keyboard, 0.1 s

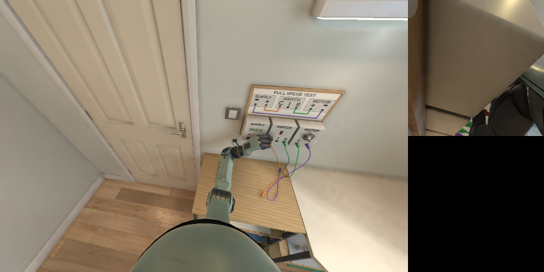R 387 576 534, 100 7 6, 8 -97 -21, 0, tips 18 46 128, 24 68 131, 8 54 76, -14 52 67. Base. Camera 855, 0 70 71, 100 0 0

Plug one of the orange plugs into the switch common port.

> a1 s1 thumb -3 -9 5 index -2 9 5
